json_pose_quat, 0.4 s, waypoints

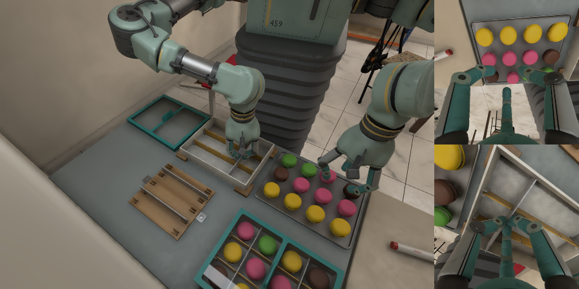R 400 -27 39, 0 6 -100, -20 -98 -5, 0, tips 0 -8 147, 6 4 146, -6 4 146. L 435 223 119, 0 0 -100, 25 -97 0, 47, tips 0 32 147, 27 -16 147, -28 -16 147. Base. Camera 801 77 553, -60 -28 -75, -40 92 -2
{"right": {"position": [0.400, -0.027, 0.039], "rotation": [0.028, -0.995, 0.098, 0.003], "gripper": 0.000, "thumb": [0.000, -0.008, 0.147], "index": [0.006, 0.004, 0.146], "middle": [-0.006, 0.004, 0.146]}, "left": {"position": [0.435, 0.223, 0.119], "rotation": [0.002, 0.992, 0.128, 0.000], "gripper": 0.047, "thumb": [0.000, 0.032, 0.147], "index": [0.027, -0.016, 0.147], "middle": [-0.028, -0.016, 0.147]}, "base": [0.000, 0.000, 0.000]}

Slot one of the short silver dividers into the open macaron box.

{"right": {"position": [0.400, -0.028, 0.029], "rotation": [0.027, -0.995, 0.099, 0.003], "gripper": 0.001, "thumb": [0.000, 0.007, 0.138], "index": [-0.004, -0.009, 0.138], "middle": [0.004, -0.008, 0.138]}, "left": {"position": [0.436, 0.223, 0.119], "rotation": [0.002, 0.992, 0.129, 0.000], "thumb": [0.000, 0.033, 0.146], "index": [0.028, -0.016, 0.147]}, "base": [0.000, 0.001, 0.000]}
